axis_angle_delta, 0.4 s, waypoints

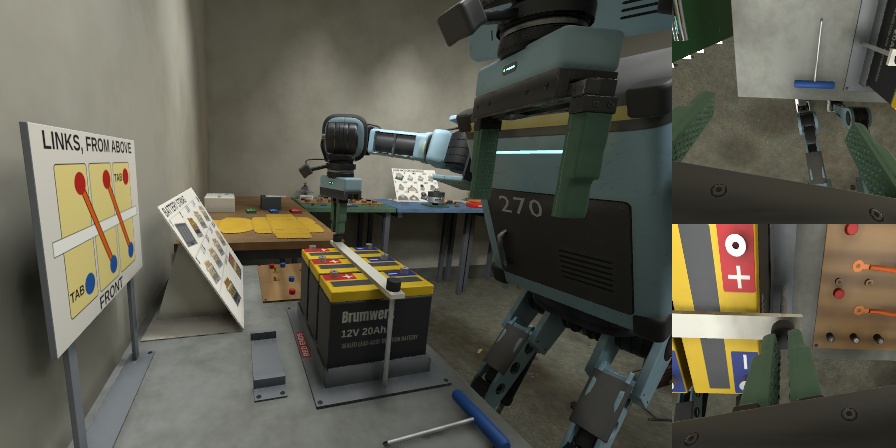R 415 -293 203, -1 0 -100, 10 -100 0, 9. L 471 176 334, -1 0 -100, -34 -94 0, 110. Base. Camera 751 364 352, -44 -88 -19, -90 44 5

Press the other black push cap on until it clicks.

right position: 0.0 0.0 -0.3; rotation: 0.16 0.98 0.09 0.1; gripper: 0.0
left position: -0.1 0.0 -0.1
base: 0.0 0.1 0.0
